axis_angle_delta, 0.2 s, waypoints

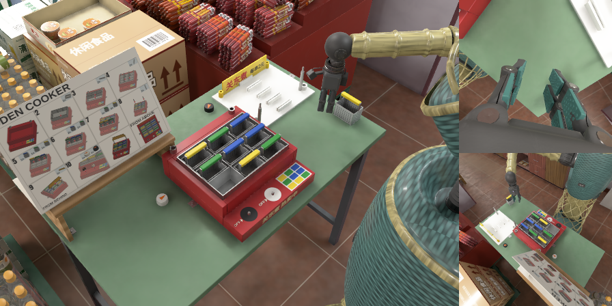R 547 -481 151, 1 2 -100, 41 -91 -1, 42. Base. Camera 79 664 1233, 41 -52 -75, -79 -61 0

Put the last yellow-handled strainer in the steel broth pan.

position: -1.2 -5.5 -0.9; rotation: -0.06 0.03 -1.00 16.0
base: 0.0 0.0 0.0
